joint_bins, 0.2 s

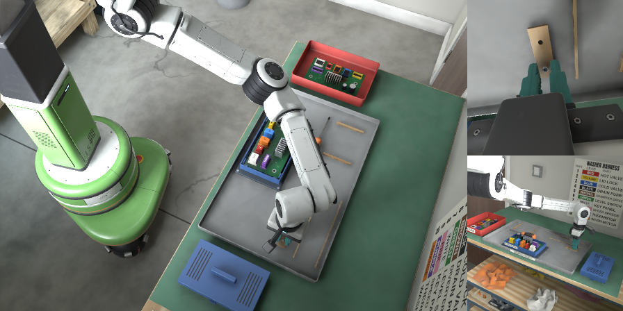R joints -4 64 85 64 -65 -83 -138, 799 -315 31, 0 0 -100, 98 -22 0, 16. Torso joints 521. Base. Camera 770 -750 1187, -13 49 -86, 97 24 -1

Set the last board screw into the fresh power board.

129 127 128 126 129 129 129 44 128 128 128 128
